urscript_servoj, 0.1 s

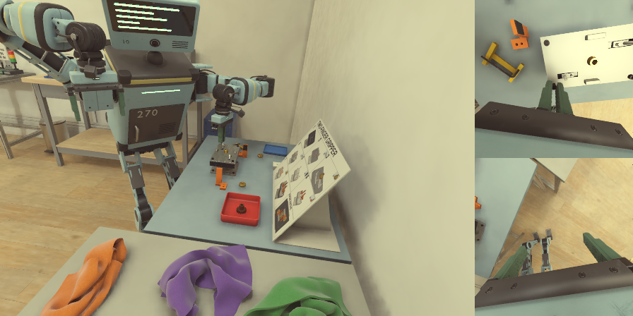R joints 11 135 34 115 133 -81 42, 407 -288 293, 0 0 -100, 0 -100 0, 110. L joints 120 49 -89 132 93 -91 107, 373 184 105, 0 0 -100, 41 -91 -1, 9. Torso joints 388. Base. Camera 1218 -418 531, -69 57 -45, 61 79 7
servoj([0.1954, 2.3534, 0.6020, 2.0009, 2.3164, -1.4161, 0.7291]) # right
rq_move(0) # right
servoj([2.0962, 0.8595, -1.5560, 2.3107, 1.6162, -1.5906, 1.8710]) # left
rq_move(235) # left
set_torso([0.388])
set_base([0.000, 0.000, 0.0000])

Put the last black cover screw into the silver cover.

servoj([2.0938, 0.8610, -1.5576, 2.3165, 1.6055, -1.5870, 1.8862]) # left
rq_move(254) # left
